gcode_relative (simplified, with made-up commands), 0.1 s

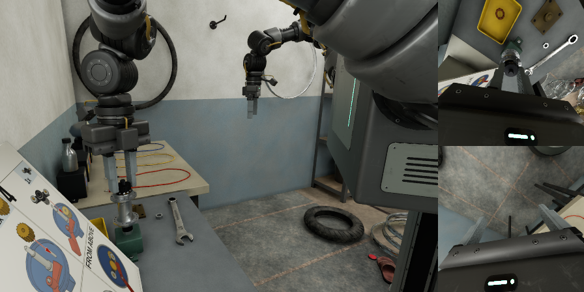R 396 -495 1008, 0 0 -100, 0 100 0, 110. L 542 175 949, 0 0 -100, -39 -92 0, 27. Camera 230 547 1146, 28 -92 -26, -96 -29 1

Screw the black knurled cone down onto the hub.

T2 G91 G1 X0.0 Y0.0 Z0.0 A0.0 B-0.2 C-12.7 S24.5
